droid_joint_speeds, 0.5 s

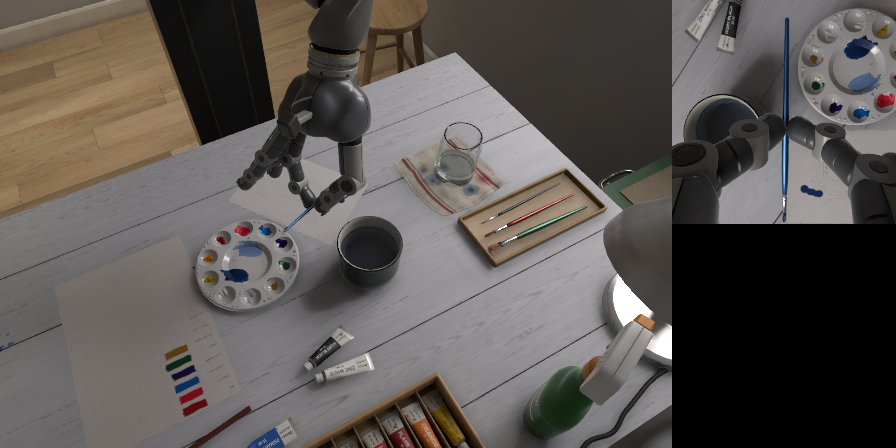R joints -52 48 -55 120 46 27 106, 586 -34 158, 26 -29 -92, -85 -52 -7, 0, tips 0 -11 175, 30 103 174, 0 12 177, -30 95 176. Torso joints 798. Camera 965 -186 692, -51 24 -83, 46 89 -2

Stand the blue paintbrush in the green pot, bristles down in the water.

[-0.07, 0.01, 0.13, -0.02, 0.14, -0.68, -0.11, 1.00, 0.000, 0.000, 0.000, 0.000, 0.000, 0.000, 0.000, 0.000, 0.000, 0.000, 0.000, 0.000, 0.000]
